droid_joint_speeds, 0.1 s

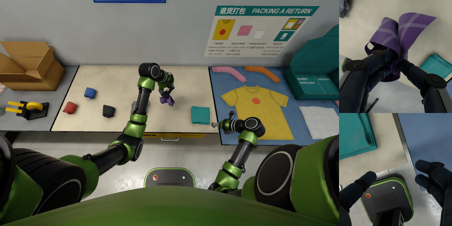R joints 33 -14 119 48 -102 78, 402 -311 890, 28 0 -96, -26 -96 -7, 55, tips 0 -36 145, 12 36 147, -12 36 147. L joints -16 20 101 30 -88 141, 579 14 1003, 3 -5 -100, 45 -89 6, 0, tips 0 6 147, 12 -5 148, -12 -7 148. Torso joints 678. Base. Head 0 62. Camera 98 -1 1665, 47 0 -88, 0 -100 0

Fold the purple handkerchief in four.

[0.00, 0.00, 0.00, 0.00, 0.00, 0.00, 0.56, 0.000, 0.000, 0.000, 0.000, 0.000, 0.000, 0.000, 0.000, 0.000, -0.06, 0.10, 0.14, 0.10, -0.39, -0.07, 1.00, 0.000, 0.000, 0.000, 0.000, 0.000, 0.000, 0.000, 0.000, 0.000, 0.000, 0.000, 0.000, 0.00, 0.00, 0.00]
